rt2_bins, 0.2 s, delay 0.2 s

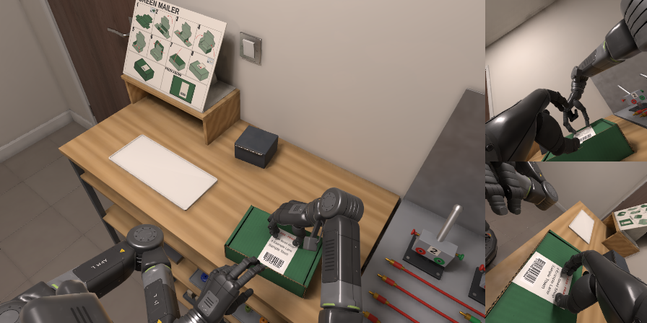R 641 -40 908, 0 -1 -100, -10 99 -1, 41, tips 15 19 124, 23 74 125, 6 77 127, -10 40 66, -21 39 59. L 477 -58 956, 88 -14 -45, -46 -6 -88, 62, tips 15 -8 124, 23 -85 125, 6 -86 126, -10 -40 66, -21 -39 59. Base. Camera 211 -245 1686, 53 44 -73, 64 -77 0

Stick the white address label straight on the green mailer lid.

0 127 128 126 128 128 128 148 128 128 128 128 128 128 128 128 128 128 128 128 128 128 128 128 128 128 128 128 128 89 128 128 128 128 128 128 128 128 128 128 128 128 128 128 128 128 128 128
